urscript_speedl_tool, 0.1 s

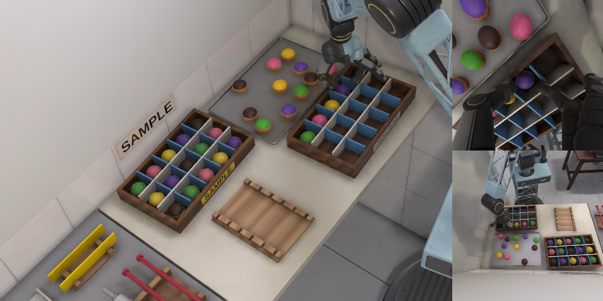R 172 1433 1412, 5 100 1, 99 -6 15, 40, tips 0 -33 176, 30 112 167, 0 31 178, -30 111 167. Base. Camera 1508, -10 77 63, 99 13 0

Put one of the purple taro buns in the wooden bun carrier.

speedl(in_tool([0.002, 0.031, -0.049, -0.35, -0.06, 0.00]), a=5)
rq_move(180)
set_thumb([0.000, 0.000, 0.000])
set_index([0.000, 0.028, -0.015])
set_middle([0.000, 0.000, 0.000])
set_ring([0.000, 0.017, -0.014])
set_base([0.000, 0.000, 0.00])
